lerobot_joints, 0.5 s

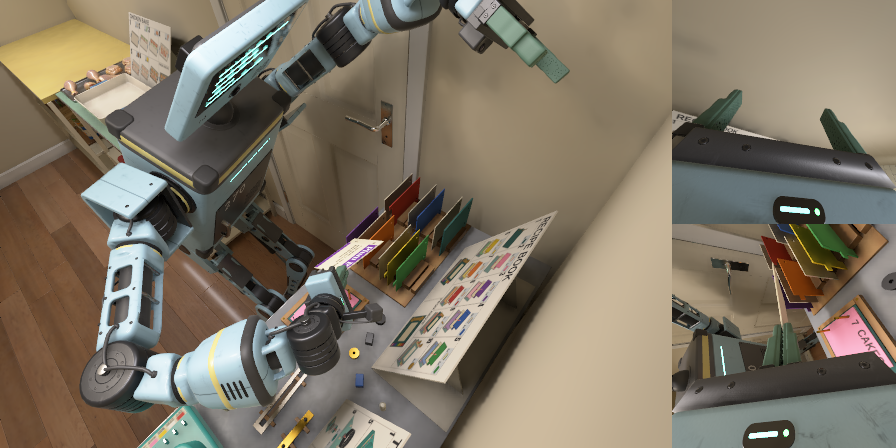R joints 112 55 -79 94 -35 72 -5, 493 -166 202, -23 85 -47, 46 -33 -82, 1. L joints 155 2 -92 30 113 -50 32, 735 4 585, 77 -54 -34, -32 -78 54, 110. Torso joints 375. Base. Camera 711 -472 811, -36 53 -77, 89 44 -12
{"right_j1.pos": 112.1, "right_j2.pos": 55.4, "right_j3.pos": -79.4, "right_j4.pos": 94.0, "right_j5.pos": -35.2, "right_j6.pos": 72.4, "right_j7.pos": -5.5, "right_grip.pos": 1, "left_j1.pos": 155.3, "left_j2.pos": 1.9, "left_j3.pos": -92.1, "left_j4.pos": 29.8, "left_j5.pos": 113.4, "left_j6.pos": -50.1, "left_j7.pos": 32.0, "left_grip.pos": 100, "t1.pos": 374.6, "forward.pos": 0.0, "left.pos": 0.0, "turn_left.pos": 0.0}

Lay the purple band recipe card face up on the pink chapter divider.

{"right_j1.pos": 101.5, "right_j2.pos": 61.4, "right_j3.pos": -81.5, "right_j4.pos": 86.9, "right_j5.pos": -25.2, "right_j6.pos": 83.2, "right_j7.pos": -5.3, "right_grip.pos": 0, "left_j1.pos": 155.4, "left_j2.pos": 1.9, "left_j3.pos": -92.1, "left_j4.pos": 29.7, "left_j5.pos": 113.4, "left_j6.pos": -50.1, "left_j7.pos": 31.9, "left_grip.pos": 100, "t1.pos": 374.8, "forward.pos": 0.0, "left.pos": 0.0, "turn_left.pos": 0.0}
